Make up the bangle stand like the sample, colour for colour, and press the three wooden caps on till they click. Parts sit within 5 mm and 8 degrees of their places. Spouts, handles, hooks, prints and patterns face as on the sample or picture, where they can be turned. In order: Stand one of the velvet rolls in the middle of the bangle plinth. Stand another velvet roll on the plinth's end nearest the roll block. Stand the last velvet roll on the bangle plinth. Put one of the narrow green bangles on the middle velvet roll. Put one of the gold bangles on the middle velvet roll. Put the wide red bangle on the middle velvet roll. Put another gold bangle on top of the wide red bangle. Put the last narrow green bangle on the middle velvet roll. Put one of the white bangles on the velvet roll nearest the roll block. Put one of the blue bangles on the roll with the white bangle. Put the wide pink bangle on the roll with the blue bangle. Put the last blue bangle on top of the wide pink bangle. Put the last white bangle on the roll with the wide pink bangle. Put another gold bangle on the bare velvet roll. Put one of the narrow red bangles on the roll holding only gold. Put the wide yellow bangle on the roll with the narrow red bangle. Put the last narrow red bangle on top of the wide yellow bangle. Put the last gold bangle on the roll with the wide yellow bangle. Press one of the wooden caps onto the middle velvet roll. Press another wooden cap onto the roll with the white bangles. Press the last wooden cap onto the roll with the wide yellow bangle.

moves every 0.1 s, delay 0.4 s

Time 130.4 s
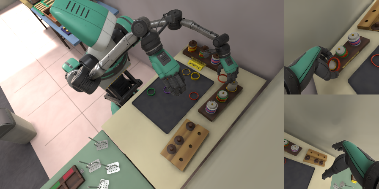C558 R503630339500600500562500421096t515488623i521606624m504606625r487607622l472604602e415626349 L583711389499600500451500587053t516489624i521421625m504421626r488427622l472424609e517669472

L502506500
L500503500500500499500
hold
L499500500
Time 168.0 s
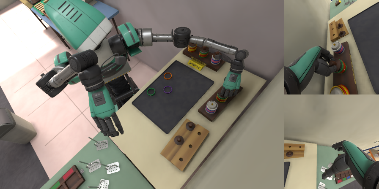C558 R451629306500600500525499403096t515488623i521606624m504606625r487607622l472604602e376626349 L575718370501600499545501589013t515468624i522439625m504441625r488445621l472443609e524673441

L502521500
L502522499
hold
hold
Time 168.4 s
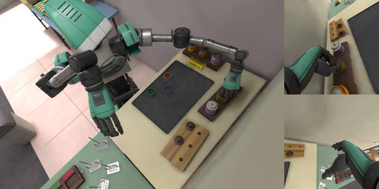C558 R451630306500600500525500403096t515488623i521606624m504606625r487607622l472604602e376627349 L575718370500600499545500589013t516468624i522439625m504441624r488445621l472443609e524673441

hold
L502512500t500493498i499504499m500502499
L502504500t500499500i500500501m500501500
L502502499t500501500i500499500m500499500r500499500l500499500
Lt500501500i500498500m500498501r500498500l500498500
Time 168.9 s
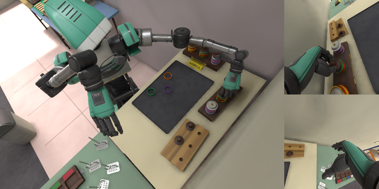C558 R451630306500600500525500403096t515488623i521606624m504606625r487607622l472604602e376627349 L575718370501600499545500589013t516468624i522439625m504441624r488445621l472443609e524673441

Lt499502500i500498499m500497500r500497500l500497500
L500501500t499503500i500497500m500496500r500496500l500496500
L500492500t499510500i500490500m500488500r500488500l500492500
L498481498500501500500t499513500i500490501m500487501r500484500l500487501
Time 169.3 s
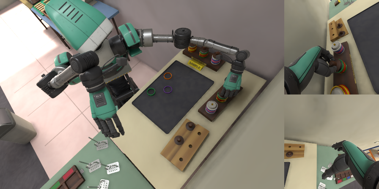C558 R452630305500600500525500403096t515488623i521606624m504606625r487607622l472604602e376627349 L575718370500600500546500589016t516470624i522437625m504441624r488444621l472442609e524673441

L487473491500506500500t499508500l500488500
L474473482500513500500t500503500r500492500l500490500
L463483473500516500500l500494499e497494488
L456495468500517500500e497498488
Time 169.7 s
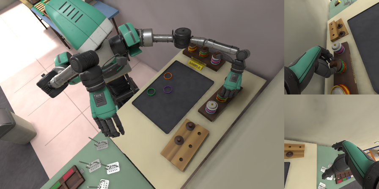C558 R453630305500600500525500403096t515488623i521606624m504606625r487607622l472604602e376626349 L575715370500600500546500589034t515478624i522429625m504430625r488433621l472434609e524672441

L454504467500517500500
L454508468500517500500
L454509468500517500500
L454509467500517500500
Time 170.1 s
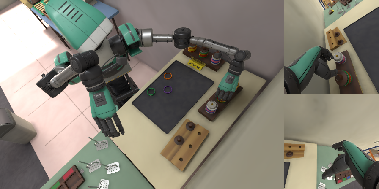C558 R452630305500600500525500403096t515488623i521606624m504606625r487607622l472604602e376626349 L562707359500600500563499577040t515481624i522426626m504426625r488425621l472424609e524669436

L455514468500517500500
L457520470500517500500e487505471
L463528474500516500500
L470534479499515500500
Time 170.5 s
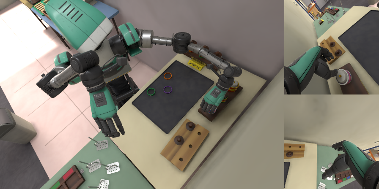C558 R453630305500600500525500403096t515488623i521606624m504606625r487607622l472604602e376626349 L543711345501600500580499559040t515481624i522426626m504426625r488425621l472423609e521672427

L480537487499513500500
L490533493500509500500
L497524498500505500500
L499515500
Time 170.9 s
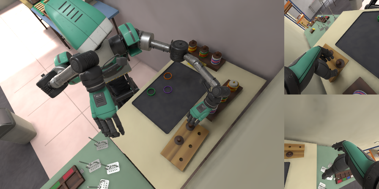C558 R452630305500600500525500403096t515488623i521606624m504606625r487607622l472604602e376626349 L527722334501600500592499539040t515481624i522426626m504426625r488425621l472423609e516675415

L501506500
hold
hold
hold
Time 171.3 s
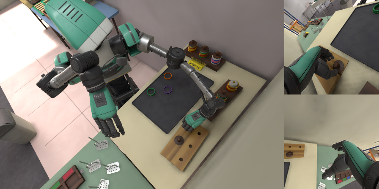C558 R452630305500600500525500403096t515488623i521606624m504606625r487607622l472604602e376626349 L524733332501600500595499530040t515481624i522426626m504426625r488425621l472423609e512679410

L499507500499500502500t500495501i499506500m500505500r500504500l500506500
L499513500499500503500
L500514500t500495500i500506500m500505500r500504500l500506500
L501509500t500494500i500507500m500505500r500504500l500505500
L500505500t500494500i500506500m500505500r500504500l500505500
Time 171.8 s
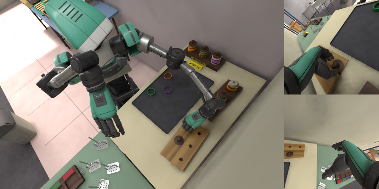C558 R452630305500600500525500403096t515488623i521606624m504606625r487607622l472604602e376626349 L524733332501600500595499530040t515481624i522426626m504426625r488425621l472423609e511680409

Li500507500m500505500r500504500l501505500
Lt500495500i500507500m500505500r500504500l501505500
Lt500495500i500507500m500505500r500504500l500505500
Lt500499499i500502499m500505500r500504500l500504500
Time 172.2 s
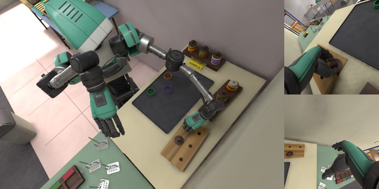C558 R452630305500600500525500403096t515488623i521606624m504606625r487607622l472604602e376626349 L524738332498600499595502530026t515475625i521435626m504433625r488431621l472431609e510682408

Lt500500499m500505500r500504500l500504500
Lm500505500r500504500l500504500
Lt500498500i500502500m500501500r500504500l500505500
Lt501492499i500505499r500508500l500505500
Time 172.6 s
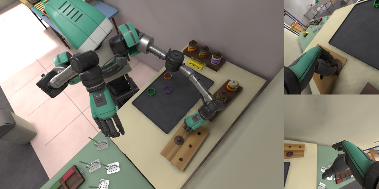C558 R452630305500600500525500403096t515488623i521606624m504606625r487607622l472604602e376626349 L524738332499600499595502530017t515471625i521440627m504440625r488436621l472438609e510682408

Lt501487497i499507498m501501498
L500497500i499507497m501503498
L500493500t501488497i499509497m500505498r500503500l500501500
L500486501500498500500
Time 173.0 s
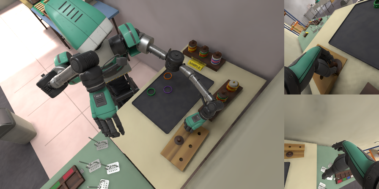C558 R452630305500600500525500403096t515488623i521606624m504606625r487607622l472604602e376626349 L524738332499600499595502530017t515472625i521440626m504442626r488441621l472443609e510682408

L502479502500495501500l500501500
L509469506500491501500t500488497
L517462512500487500500e520485527
L526462518500485500500t501487496
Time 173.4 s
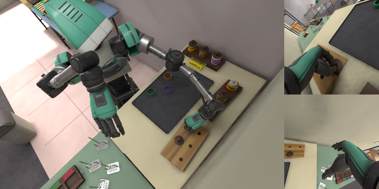C558 R453630305500600500525500403096t515488623i521606624m504606625r487607622l472604602e376626349 L524737332499600499595502530014t515470624i521440626m504441625r488447621l472445609e511681409

L532467523500485500500
L536471525500485500500t501486496i500509497
R500500500 L538475525500484500500
L538480525500485500500i499510497
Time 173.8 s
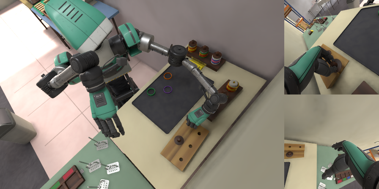C558 R452630305500600500525500403096t515488623i521606624m504606625r487607622l472604602e376626349 L529723335499600499590502544014t515470625i521440626m503442625r488448621l472446609e518676419

L536484524500486500500
L530492521500489500500
L523500516500492500500
L512506509
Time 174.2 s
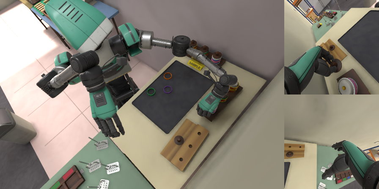C558 R452630305500600500525500403096t515488623i521606624m504606625r487607622l472604602e376626349 L544712346499600498577502563014t515470624i522440626m503442625r488448621l472446609e522673430

L504507503
L500505500e500498501
Lt500486496
Lt500485496
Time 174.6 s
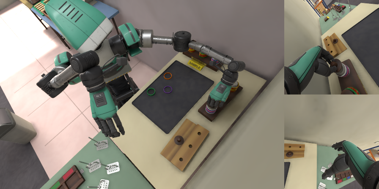C558 R453630305500600500525500403096t515488623i521606624m504606625r487607622l472604602e376626349 L556710354499600498567502574014t515470624i521440626m503442625r488448621l472446609e523672434

Li500511496
L500500500t501485496m501505498
L499503500
L498506500
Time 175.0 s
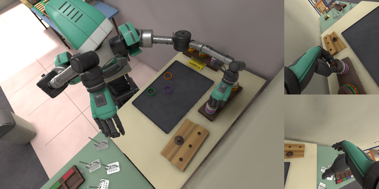C558 R453630305500600500525500403096t515488623i521606624m504606625r487607622l472604602e376626349 L556712354499600498568502574014t515470624i521440626m503442625r488448621l472446609e523672434

L499508500
L500510500
L500518499501500499500
L500523499502500499500
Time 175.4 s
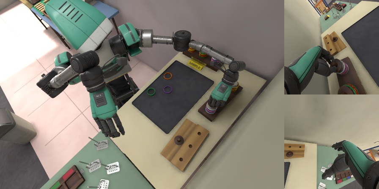C558 R453630305500600500525500403096t515488623i521606624m504606625r487607622l472604602e376626349 L556713354499600498568502574014t515470625i522441626m504442625r488448621l472446609e523672435

L501525500
L501527500
L502523499
hold
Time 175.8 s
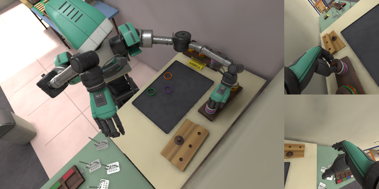C558 R452630305500600500525500403096t515488623i521606624m504606625r487607622l472604602e376626349 L556716354500600498568502574013t514470624i522442625m504442625r488448621l472446609e523674434

hold
L503512500t502487497i499505499m500502500
L503503500t501496499i500502500m500501500
L502502500t500501500i500499500m500499500r500499500l500499500
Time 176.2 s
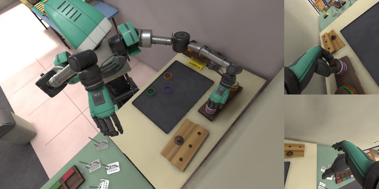C558 R451630306500600500525500403096t515488623i521606624m504606625r487607622l472604602e376627349 L556718354501600498567501574013t513471624i522443625m504443624r488448621l472446609e523674433

L501502500t500502500r500498500l500498500
Lt499502500i500498500m500498500r500497500l500497500
L501500500t500502500i500498500m500497500r500497500l500497500
L501492500t500505500i500492500m500492500r500493500l500493500
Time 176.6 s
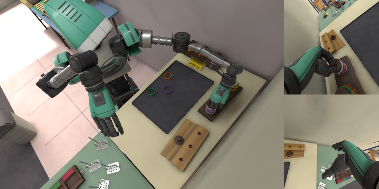C558 R452630305500600500525500403096t515488623i521606624m504606625r487607622l472604602e376627349 L556718353500600500568500574014t514472624i522442625m504442625r488448621l472446609e523674433

L499483498t501509500i500486500m500487501r500487500l500485500
L488477491500502500500t501507500i499485500m500487501r500482500l500486501
L475477482500504500500t501503500i499491500l500489501
L465489473500504500500i499497500r500492500l500492500e497495490
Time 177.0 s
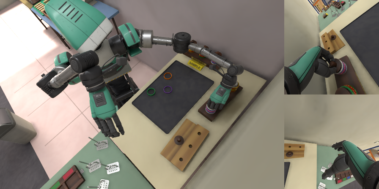C558 R452630305500600500525500403096t515488623i521606624m504606625r487607622l472604602e376626349 L556718354500600500568500574019t514474624i522440625m504440625r488445621l472443609e523674433

L460503468500504500500
L458513468500504500500i500501500
L458517468500505500500
L459517468500505500500
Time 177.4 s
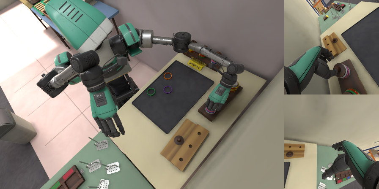C558 R453630305500600500525500403096t515488623i521606624m504606625r487607622l472604602e376626349 L550709348500600500570500571041t515481624i521425625m504426626r488427621l472427610e522671430

L459517468500504500500
L459518468499504500500e488505477
L460518469499504499500
L462518470499504499500
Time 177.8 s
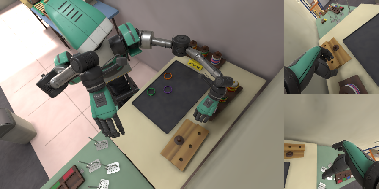C558 R453630305500600500525500403096t515488623i521606624m504606625r487607622l472604602e376626349 L533714334500600500575500567040t515481624i521426625m504426626r488425621l472423609e519674422

L464520472500504500500
L472521478500504500500
L480520485
L490516492499501500500
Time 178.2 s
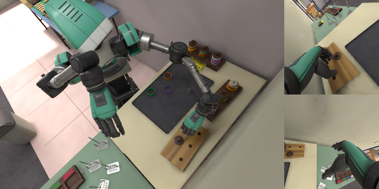C558 R452630305500600500525500403096t515488623i521606624m504606625r487607622l472604602e376626349 L516722321501600500579499562040t515481624i521426625m504425626r488425621l472423609e514677412

L496511497
L500506500
L500502501
hold
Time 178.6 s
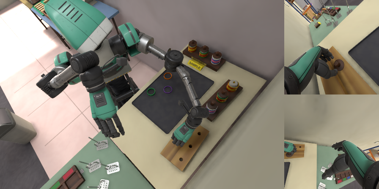C558 R452630305500600500525500403096t515488623i521606624m504606625r487607622l472604602e376626349 L505730312501600500581499558040t515481624i521426625m504425626r488425621l472423609e507680404

hold
L500507500499500501500t500497500i500502500m500503500r500502500l500503500
L501514501498500502500t500494500i500505500m500506500r500505500l500505500
L501515501
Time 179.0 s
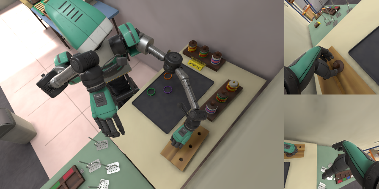C558 R453630305500600500525500403096t515488623i521606624m504606625r487607622l472604602e376626349 L505733312501600499581500558040t515481624i521426625m504425626r488425621l472423609e507681404

L500510501t500495500i500505500m500506500r500505500l501505500
L499505500t500496500i500505500m500506500r500504500l501505500
Lt500496500m500506500r500504500l500505500
Lt500496500i500505500m500506500r500504500l500505500
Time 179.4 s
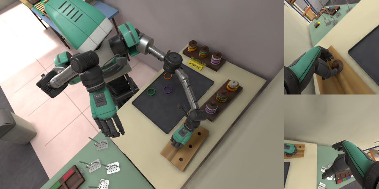C558 R453630305500600500525500403096t515488623i521606624m504606625r487607622l472604602e376626349 L505737312499600498581502558031t515476624i521430625m504430626r488429621l472427609e507683405

Lt500495500i500505500m500506500r500504500l500505500
Lt500495500i500505500m500506500r500504500l500505500
Lt500498500i500505500m500503500r500504500l500505500
Li500501500m500502499r500505500l500506500
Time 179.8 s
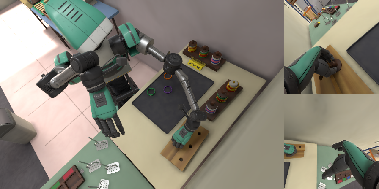C558 R452630305500600500525500403096t515488623i521606624m504606625r487607622l472604602e376626349 L505738312499600498581502558022t515472625i521434625m504436626r488434621l472432609e507684404

L500499500t500492498i499502499m500503498r500507500l500505500
L500497500t501486496i499504498m500504498
L500492500t501483495i499507498m501505498
L500482500500498500500t501485495
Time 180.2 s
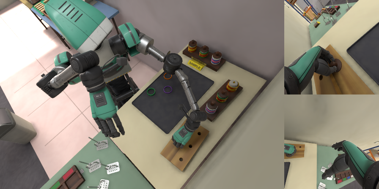C558 R452630305500600500525500403096t515488623i521606624m504606625r487607622l472604602e376626349 L505738312499600497581502558016t515471625i521439626m504441626r488439621l472439609e507684404

L501471501500495500500i500509498m501506498r500501500l500501500e510487508
L504459504500492500500i500509497e516481514
L509450508500490500500t500487496m500507497
L516449514500489501500t500491498i499507498m500506498
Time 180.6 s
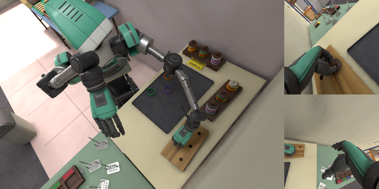C558 R453630305500600500525500403096t515488623i521606624m504606625r487607622l472604602e376626349 L505736312499600498581502558014t516468624i521438626m504440626r488445621l472443609e508683405

L523452519500489501500i499506498
L531462526501489500500t500489497
L537471531501489500500t500486496i500507498
L542482534500488500500t500485495i500508497m500506497e516492535
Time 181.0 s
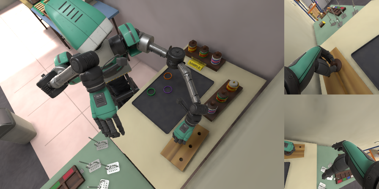C558 R452630305500600500525500403096t515488623i521606624m504606625r487607622l472604602e376626349 L508718314500600497574502568013t516468624i521439626m504440626r488446621l472444609e514675413

L543489535500488501500t500487496i500507498m500505497e514493536
L544493536500489501500t500490497i500506498
L544494536501489500500m501505498
L544492536500489500500
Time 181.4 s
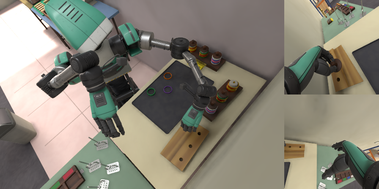C558 R452630305500600500525500403096t515488623i521606624m504606625r487607622l472604602e376626349 L524703327500600497559502580013t515468624i521439625m504441626r488446621l472444609e521671426

L544493536500489500500
L544493537500489500500
L544494536501489500500
L544493536501488500500e501494519
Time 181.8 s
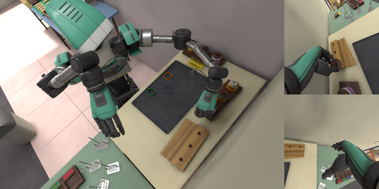C558 R453630305500600500525500403096t515488623i521606624m504606625r487607622l472604602e376627349 L540701341500600497547503588014t515469624i522439625m504441626r488446621l472444609e524669440

L544493536500488500500e501492517
L544493536500489499500
L544494536500489499500
L544497536500489500500
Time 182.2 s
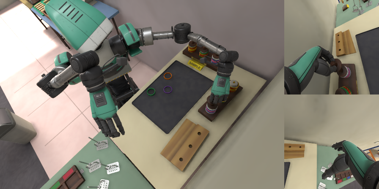C558 R453630305500600500525500403096t515488623i521606624m504606625r487607622l472604602e376627349 L558698356500600497532503595014t515469624i522439625m504441626r488446621l472444609e525668449

L543502536501488500500
L540513532501489499500
L534524527500490499500
L522531518500491500500t500487497
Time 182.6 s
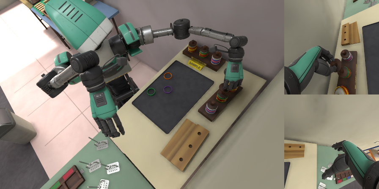C558 R453630305500600500525500403096t515488623i521606624m504606625r487607622l472604602e376626349 L579696374500600497514503599014t515469624i522439625m504441626r488446621l472444609e525666454

L511531510500493500500t500489497
L504523503t500490497
L501514501500499499500
L499506500
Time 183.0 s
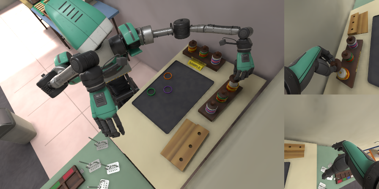C558 R453630305500600500525500403096t515488623i521606624m504606625r487607622l472604602e376626349 L592703385500600497500503600014t515469624i522439625m504441626r488446621l472444609e525668455

hold
hold
hold
hold
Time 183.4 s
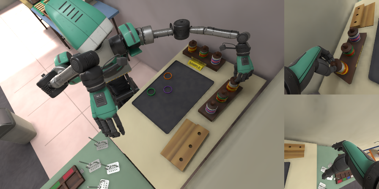C558 R453630305500600500525500403096t515488623i521606624m504606625r487607622l472604602e376626349 L593712386501600497496503600014t515469624i522439625m504441626r488446621l472444609e525670457

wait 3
L499502500
L499505501501500500500
L500508501
L500511500
L500518500501500501500
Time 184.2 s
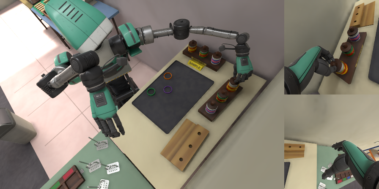C558 R453630305500600500525500403096t515488623i521606624m504606625r487607622l472604602e376626349 L593712386501600497496503600014t515469624i522439625m504441626r488446621l472444609e525670457

L501524499502500501500
L501525500t501488497
L502525500t502487497
L502524500t502485496i499506498
